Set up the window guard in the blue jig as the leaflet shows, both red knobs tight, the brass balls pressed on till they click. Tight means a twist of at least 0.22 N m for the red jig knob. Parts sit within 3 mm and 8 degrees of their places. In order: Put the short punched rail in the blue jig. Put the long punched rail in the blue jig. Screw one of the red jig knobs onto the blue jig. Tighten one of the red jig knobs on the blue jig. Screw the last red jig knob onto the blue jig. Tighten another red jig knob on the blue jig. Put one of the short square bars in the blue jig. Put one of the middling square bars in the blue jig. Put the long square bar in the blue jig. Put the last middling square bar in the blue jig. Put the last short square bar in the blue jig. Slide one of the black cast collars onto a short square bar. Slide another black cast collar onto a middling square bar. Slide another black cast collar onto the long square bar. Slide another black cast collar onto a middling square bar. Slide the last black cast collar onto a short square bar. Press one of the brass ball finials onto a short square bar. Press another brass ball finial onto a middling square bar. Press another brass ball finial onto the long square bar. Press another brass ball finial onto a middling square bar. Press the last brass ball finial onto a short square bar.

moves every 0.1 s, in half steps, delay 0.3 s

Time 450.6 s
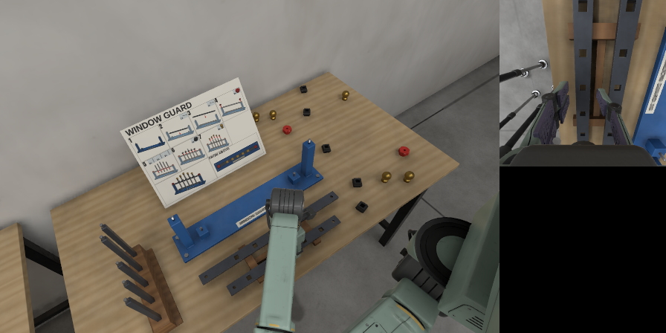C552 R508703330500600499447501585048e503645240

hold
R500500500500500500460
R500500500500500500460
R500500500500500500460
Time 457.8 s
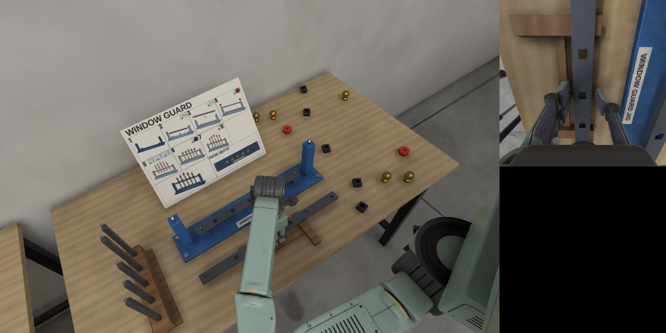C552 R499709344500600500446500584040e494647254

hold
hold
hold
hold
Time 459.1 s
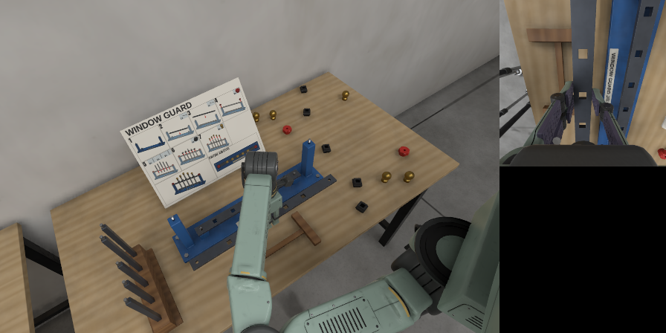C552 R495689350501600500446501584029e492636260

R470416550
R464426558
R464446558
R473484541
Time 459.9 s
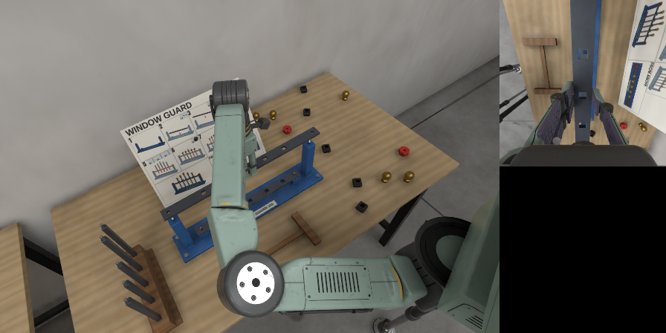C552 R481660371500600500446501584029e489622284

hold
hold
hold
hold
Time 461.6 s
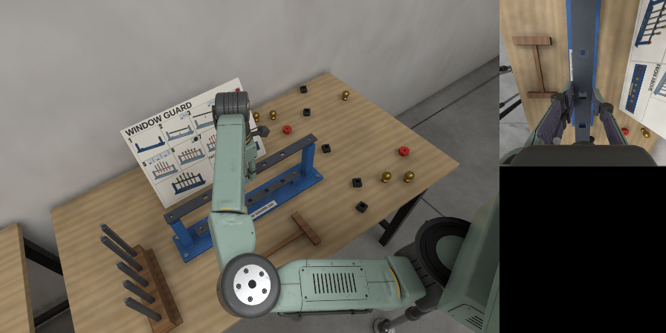C552 R481668372500600500446500584029e488625283

hold
hold
hold
R501502501500500500514
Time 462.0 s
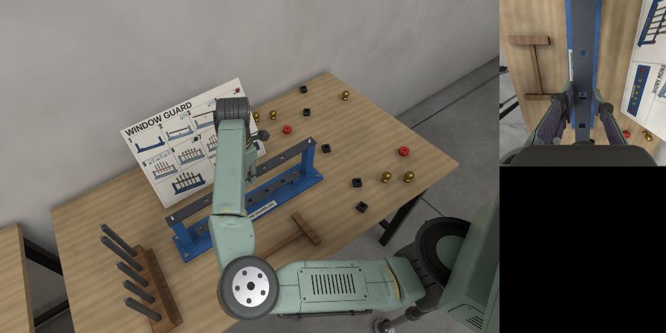C552 R481671372500600500446500584029e488626283

R501502501500500500513
R500502500
hold
hold
hold
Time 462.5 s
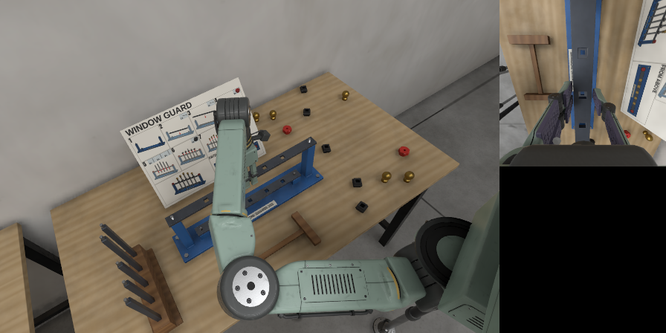C552 R481671372500600500446500584038e488626283

hold
hold
hold
hold
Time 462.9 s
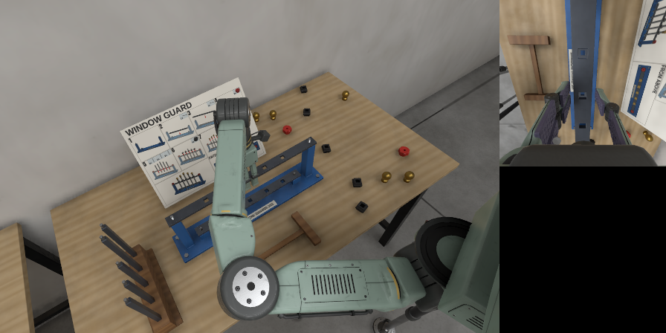C552 R481671372500600500446500584043e488627283

R503472506500498500513
R508446517500496500500
R521450549500488500500
R534474581500480500500
R540496599500476500500
R541510601500476500500
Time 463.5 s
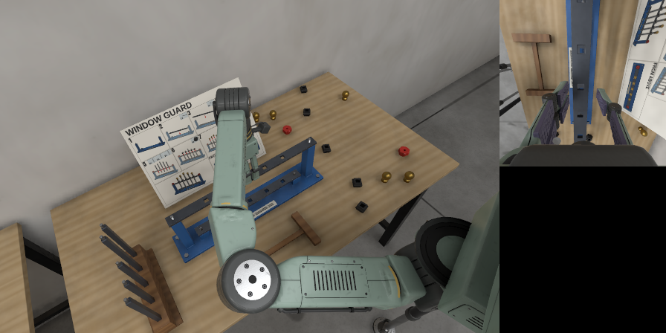C552 R483663376500600500442500582055e489622288

R543520599501476501500
R542530598501476501500
R540538596501476501500
R539544595501476501500
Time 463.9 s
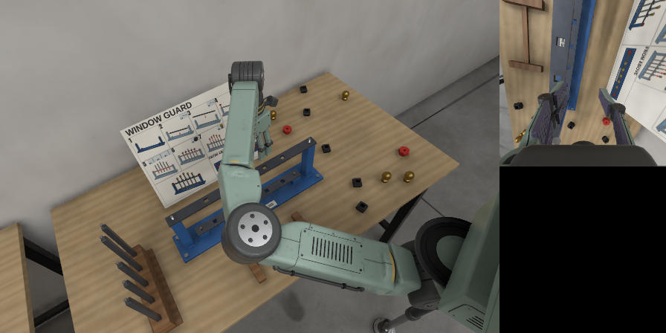C552 R491664395501600500430501572056e490620304

R539548595503474500500
R538550591503476500500
R538552591501476501500
R538554591501476501500
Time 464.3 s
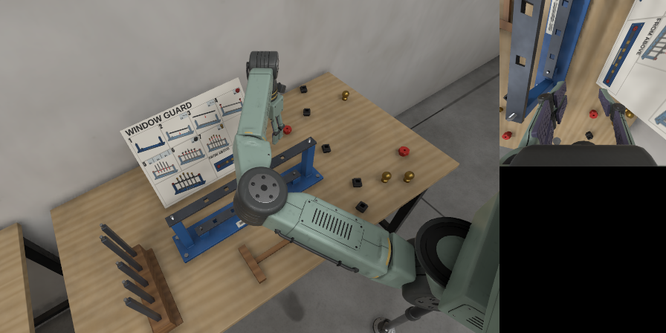C552 R501673418500600500417501556056e495623329

R536554589501476501500
R536554589503476500500
R536556589503476500500
R532556582501476501500
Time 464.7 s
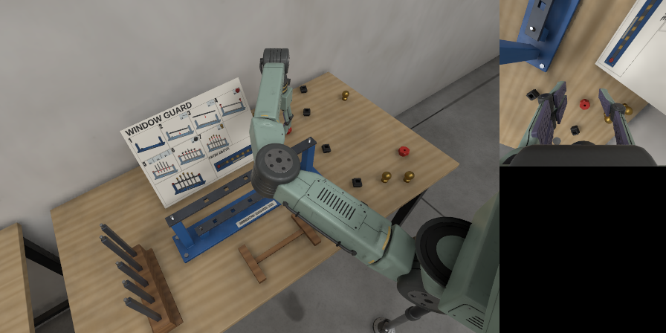C552 R508683435500600499409500542056e502627343

R525554562501480501500
R513544537501488501500
R502526514501494501500
hold
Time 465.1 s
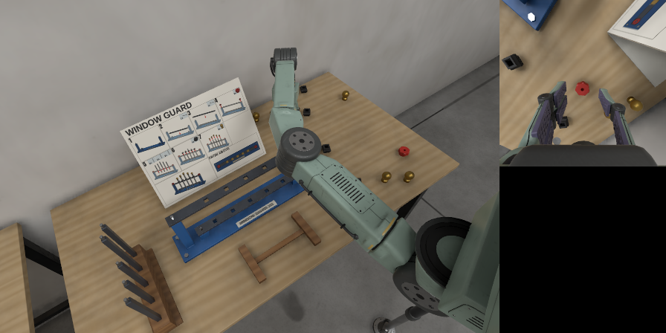C552 R516696455501600499403501524056e519637364

hold
R500500500
R500506500
R500532503
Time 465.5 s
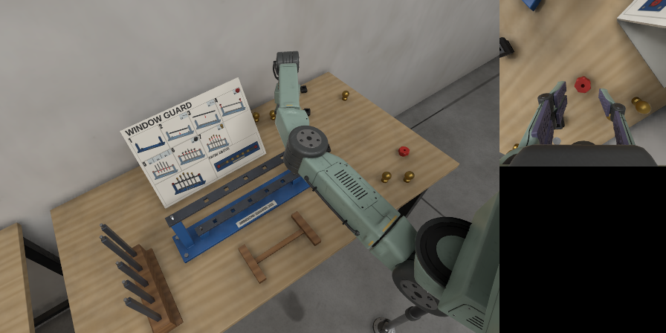C552 R517699456500600500402500521056e521639366

R500558503
R499558501
R500542500
R500520500
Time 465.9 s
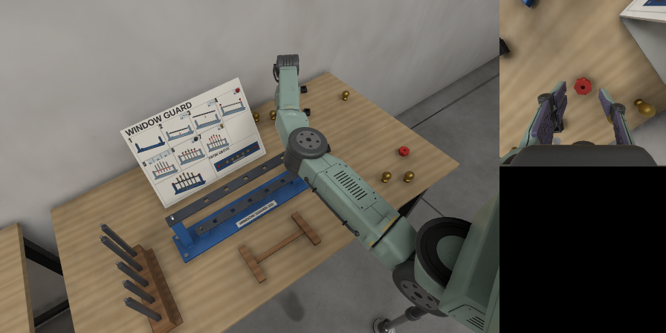C552 R517704457500600500402500521056e521640366

hold
hold
R500500500500500500460
R500500500500500500460
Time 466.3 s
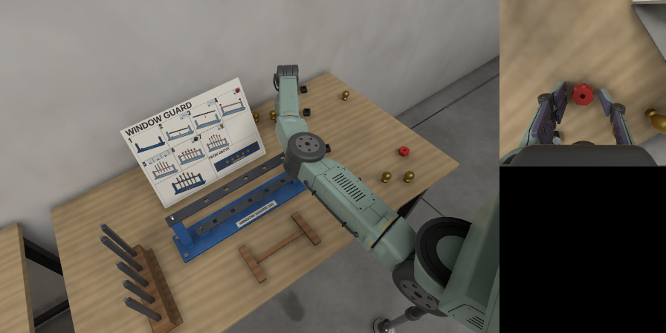C552 R517711457500600500402500521056e521645367

R500500500500500500460
R500498500500500500460
R500498500500500500460
R500500500500500500464
hold
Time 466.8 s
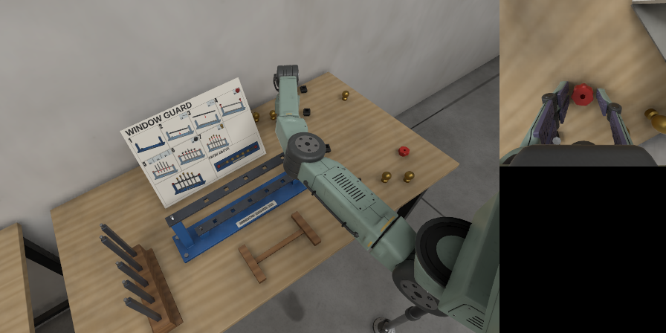C552 R517711457500600500402500521044e521645367

hold
hold
hold
R500472500
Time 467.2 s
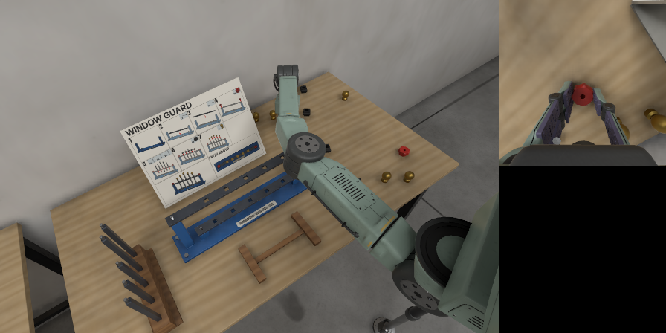C552 R517711457500600500402500521034e521645367

R499440499
R492416488500494500500
R481414474500482500500
R464430452500460500500
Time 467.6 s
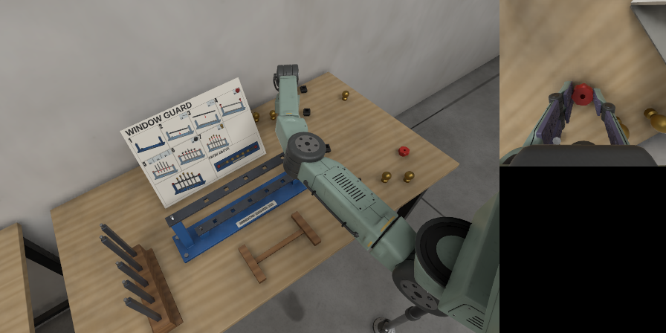C552 R517709457500600500402500521033e521644366

R452456433499440499500
R443472424499432499500
R442476420499428499500
R444476421499428499500
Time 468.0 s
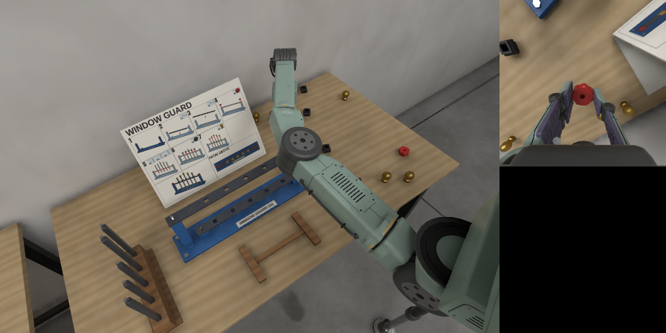C552 R512692451499600501400499506033e515634360

R444476421499428499500
R445476423499430499500
R442474420500428500500
R444474421500428500500
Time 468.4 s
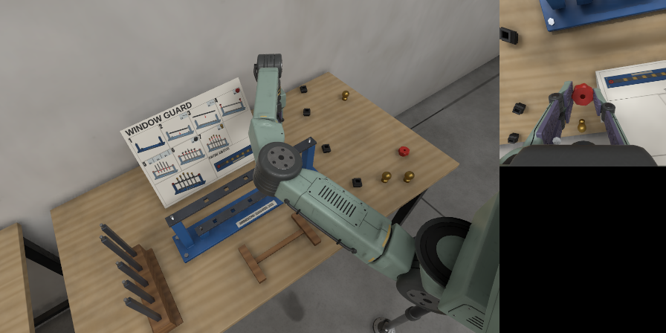C552 R499686432500600500414500450033e500627340

R441474421499428499500
R442476423499430499500e483484431
R444476421499430499500
R444476421499430499500
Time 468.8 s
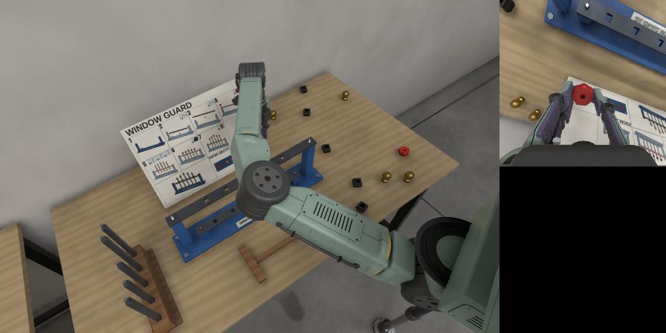C552 R487680415499600501452500412033e494621323

R444474421499428499500
R445474423500428500500e491496437
R443474424500430500500e492502439
R442476420499430499500e499490443
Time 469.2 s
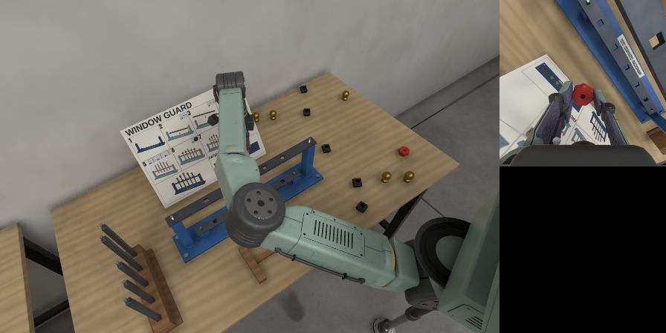C552 R474675398500600500504500400033e491617307

R444474421499430499500e506480445
R444474421499428501500e508482447
R444476421499430501500e500502453
R442476420499428499500e502504455
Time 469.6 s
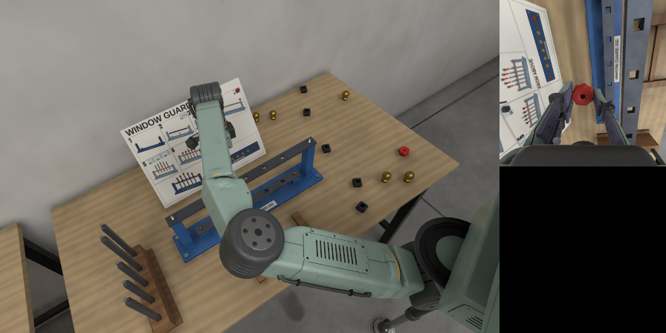C552 R462669381500600500554500416033e491615294

R442476423499430499500e507494461
R444474421500428500500
R445474423499430501500
R444476421499430501500
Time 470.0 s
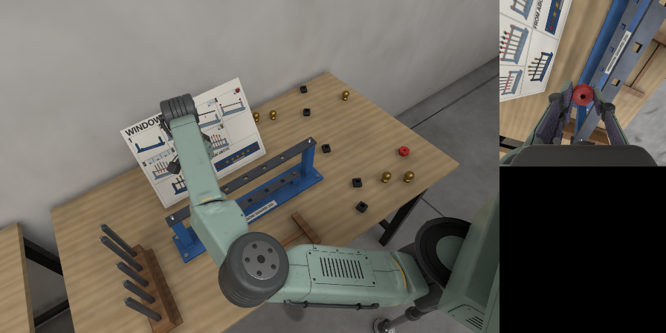C552 R451664366500600500586500449033e492615286

R446484427500434500500
R458502443500446500500
R476520465500464500500
R489518485499482501500
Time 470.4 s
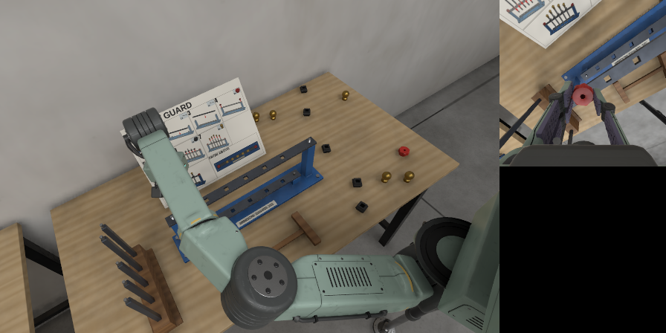C552 R439659349500600500600500500033e494611279

hold
hold
hold
R500500500
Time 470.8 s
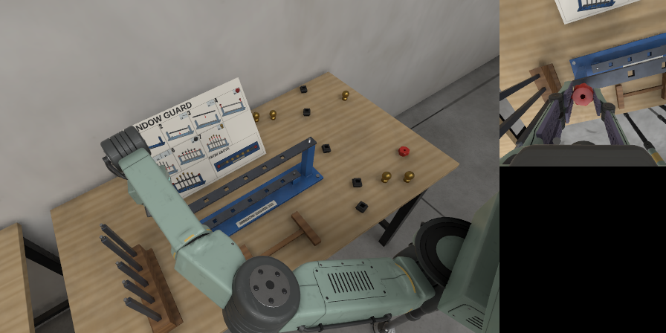C552 R432661340500600500595500530033e495612276

R500504500
R499510501
R497514500
R499516501
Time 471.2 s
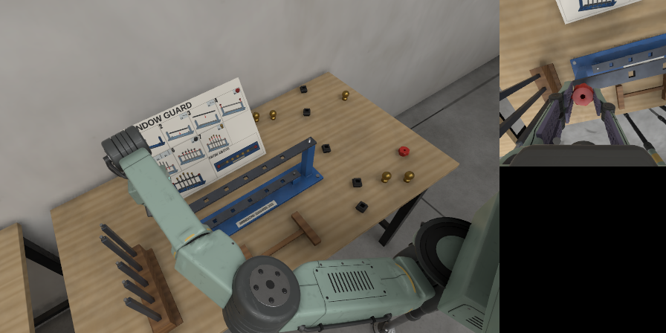C552 R432661341500600500595500530033e495612276

R500516500
R500516500
R500514500
hold
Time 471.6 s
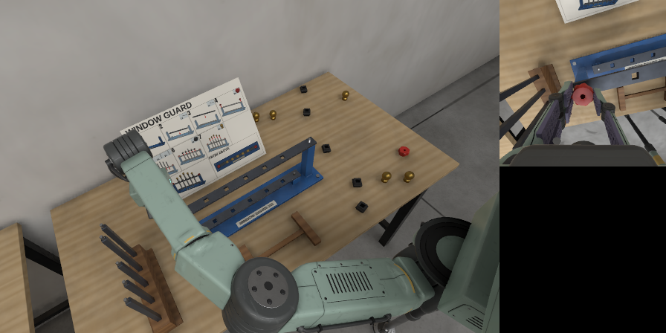C552 R432664341500600500595500530033e494613276

hold
R500504500501544499500
R500504500501590499500
R500504500500608500500
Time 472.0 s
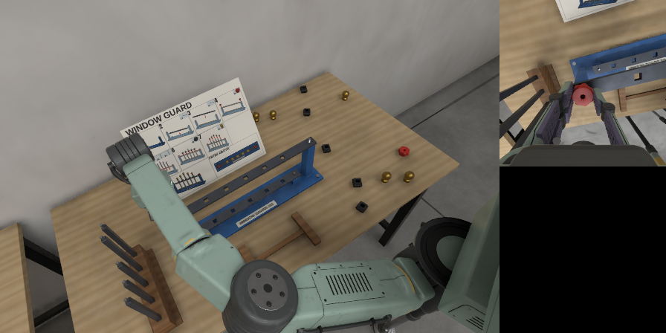C552 R432666340500600500595500530033e494614275

R500504500500610500500
R500504500500610500500
R500504500500610500500
R501504501500610500500
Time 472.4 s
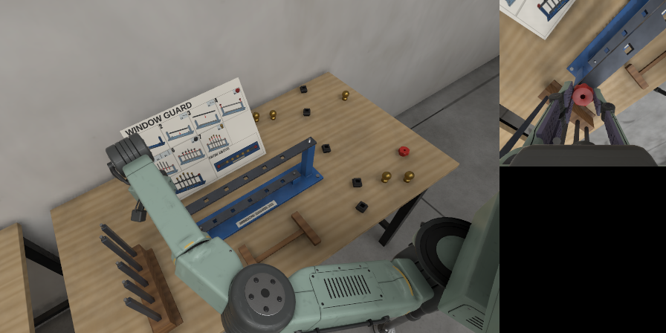C552 R432666340500600500595500469033e493616275

R501504501500610500500
R500504500500612500500
R500504500500612500500
R501504499500610500500
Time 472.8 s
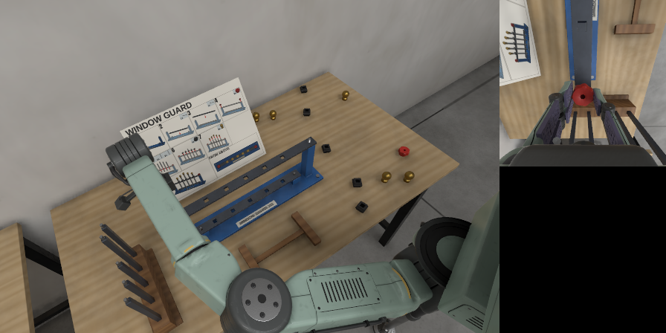C552 R432666341500600500543500410033e492619274

R501504499500612500500
R501504499500610500500
R501504499500610500500
R501504499500610500500
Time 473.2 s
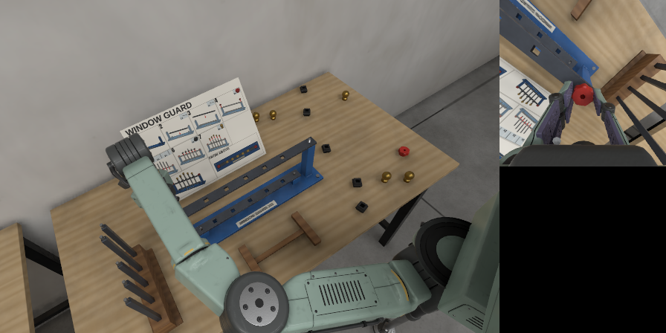C552 R432666341500600500464500407033e491622274

R501504499500612500500
R501502499500608500500
R501502499500608500500
R500502497500612500500
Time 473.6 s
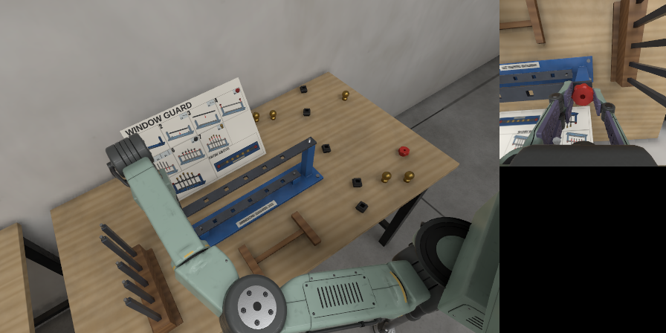C552 R432666341500600501407500463033e490624274

R499502499500612500500e501498499
R499502499500610500500
R499502499501608501500
R499502499501608501500
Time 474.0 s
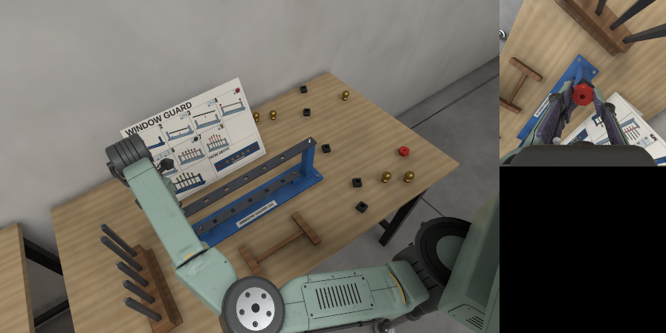C552 R432666341501600500409500542033e490626274

R499502499501610501500
R499502499501610501500
R499502499501610501500
R499502499501608501500
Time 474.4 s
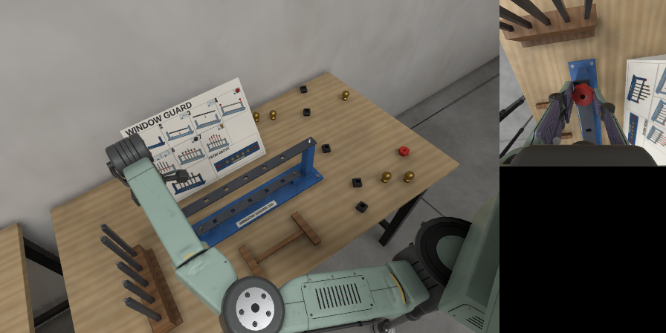C552 R432666341501600500478500598033e489627275

R500502500501600501500
R499502501500562500500
R499502501500524500500
hold
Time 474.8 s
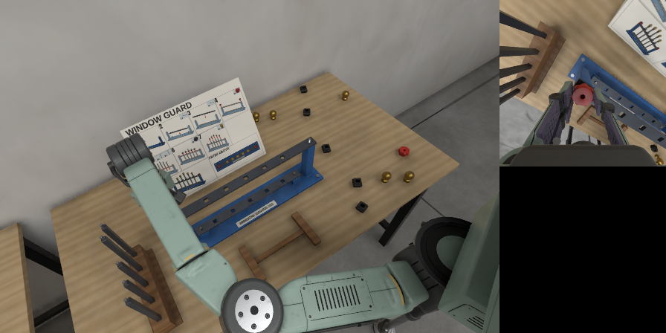C552 R432666341500600500554500584033e489628274

hold
R500502500500500500514
hold
hold
hold
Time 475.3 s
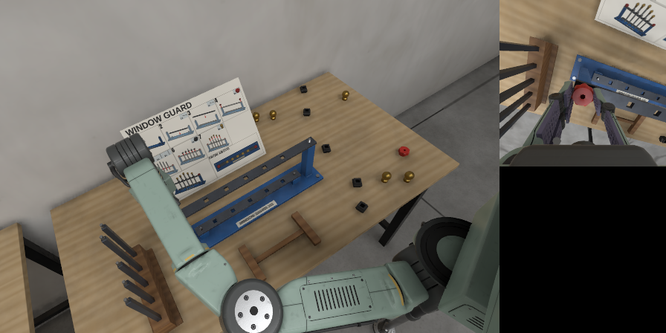C552 R432666341500600500563500578033e489629274

hold
hold
R500500500500492500500
R501500499500476500500
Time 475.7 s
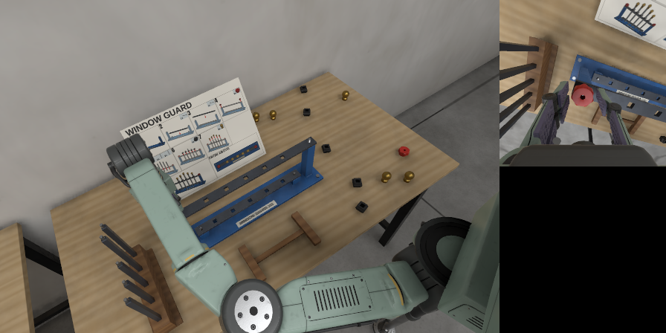C552 R432666341500600500563500578047e489629274

R501500499500450500500
R500500500500420500500e506482497
R500500500500400500500e512468495
R500498500500392500500
